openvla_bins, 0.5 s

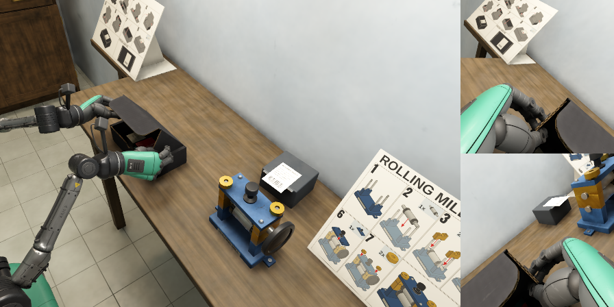R -189 -8 931, 23 -26 94, 95 26 -16, 3, tips 15 38 123, 24 57 126, 7 56 125, -10 43 56, -22 42 51. L -324 -123 1032, 85 25 47, 18 70 -70, 3, tips 16 -38 124, 25 -57 127, 6 -55 125, -10 -43 56, -22 -42 51. Base. Camera 1559, 7 -72 -69

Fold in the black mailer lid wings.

128 128 128 128 128 128 0 128 128 128 128 128 128 128 128 128 128 128 128 128 128 128 120 129 120 128 128 128 30 127 135 129 129 119 130 128 124 128 128 128 128 128 128 128 128 128 128
